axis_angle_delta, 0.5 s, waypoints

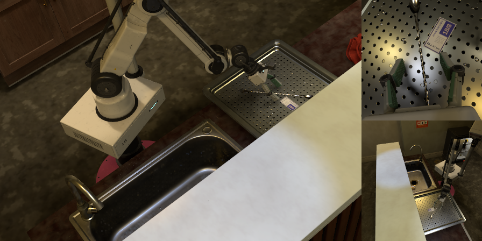R 620 381 262, 59 19 -78, 31 -95 0, 68. Camera 1257 -974 1941, -43 47 -77, 84 53 -14

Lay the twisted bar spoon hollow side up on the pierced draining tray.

position: -1.3 -0.4 7.3; gripper: 12.6
